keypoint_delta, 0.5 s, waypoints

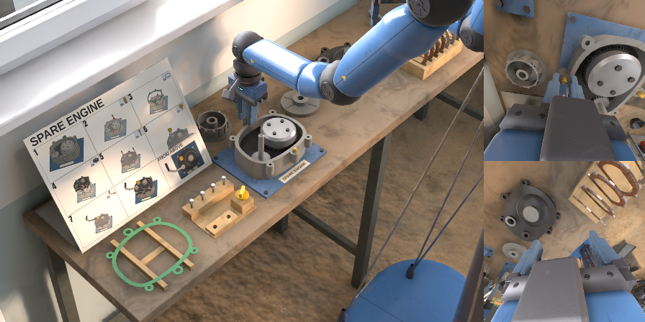R 415 1215 1813, 0 100 0, 100 0 6, 94. L 11 1317 1529, 0 100 1, 72 1 -70, 22. Base. Camera 1402, 0 70 72, 100 0 0

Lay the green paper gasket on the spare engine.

R500500500 L491478476515500486486499514 B500500500
